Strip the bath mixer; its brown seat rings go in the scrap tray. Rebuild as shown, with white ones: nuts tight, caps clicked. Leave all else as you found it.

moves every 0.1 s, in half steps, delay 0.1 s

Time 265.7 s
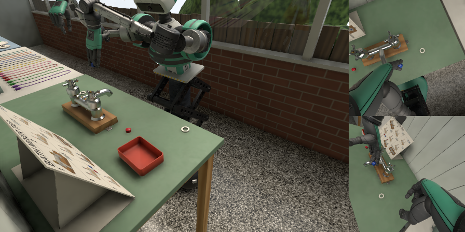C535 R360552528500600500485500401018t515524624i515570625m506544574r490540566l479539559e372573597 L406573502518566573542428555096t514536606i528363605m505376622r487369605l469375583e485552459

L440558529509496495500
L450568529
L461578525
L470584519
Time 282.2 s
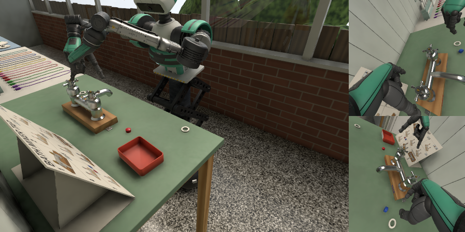C535 R381589496500600500507500400018t515524624i515570625m506544574r490540566l479539559e372564601 L413576433500600500600500508070t516512623i515398625m506457574r490460566l479461560e514560444

R501552502
R501578502
R500588500499498498500
R502594499
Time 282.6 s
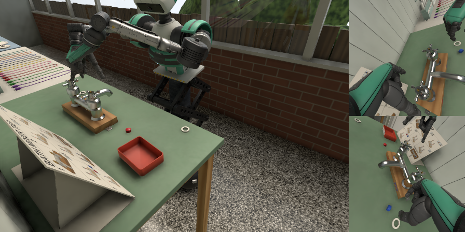C535 R381603496500600500507500400025t515519624i515575626m506543574r490540566l479539559e372569603 L413576433500600500600500508070t516512623i515398625m506457574r490460566l479461560e514560444

R501590502
R501572502e502512508
R502552501
R502526499
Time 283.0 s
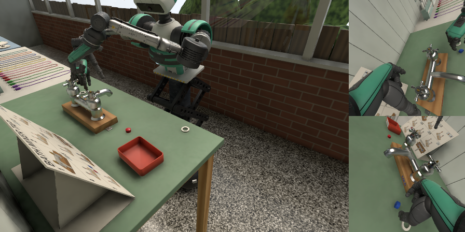C535 R381618496500600500508500400025t515519624i515575626m506543574r490540566l479539559e373572604 L413576433500600500600500508070t516512623i515398625m506457574r490460566l479461560e514560444

hold
hold
hold
hold
hold
R500498500
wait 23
R500498500499500498500
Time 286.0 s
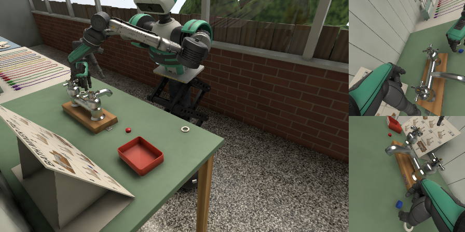C535 R381619496500600500508500400025t515519624i515575626m506543574r490540566l479539559e373572604 L413576433500600500600500508070t516512623i515398625m506457574r490460566l479461560e514560444

R498498501501500489500
R496498501503498481500
R496500499505496472500
R494500500505496465500
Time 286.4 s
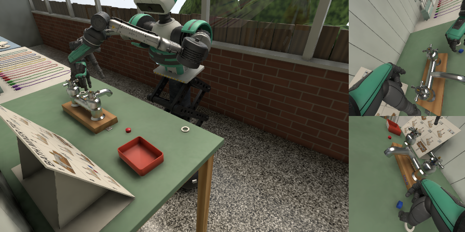C535 R381619496512599502509501400025t515519624i515575626m506543574r490540566l479539559e373573603 L413576433500600500600500508070t516512623i515398625m506457574r490460566l479461560e514560444

R493500498504498462500
R494498500504498462500
R494500500504496462500
R494500500504496462500
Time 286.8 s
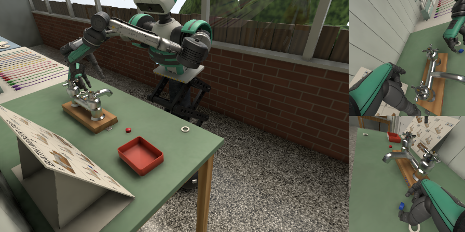C535 R380619496538592505512501401025t515519624i515575626m506543574r490540566l479539559e372576600 L413576433500600500600500508070t516512623i515398625m506457574r490460566l479461560e514560444

R495502497504496462500
R495500497504496462500
R496502499504496463500
R496502499504496463500
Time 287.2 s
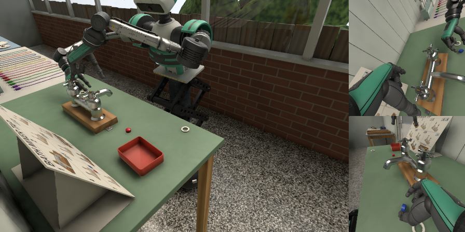C535 R380619496561578510515500401025t515519624i515575626m506543574r490540566l479539559e372580594 L413576433500600500600500508070t516512623i515398625m506457574r490460566l479461560e514560444

R496502499504498470500
R496504499502498479500
R498516501501498489500e501506487
R500530500501500496500e500506494
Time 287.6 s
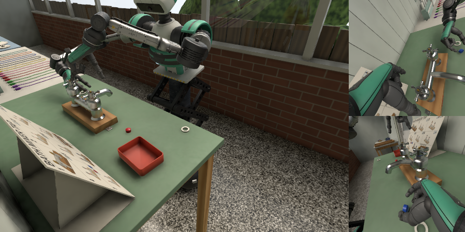C535 R380620496573567512516500401025t515519624i515575626m506543574r490540566l479539559e372583590 L413576433500600500600500508070t516512623i515398625m506457574r490460566l479461560e514560444

R502536501
R502536501
R500520500
R500508500
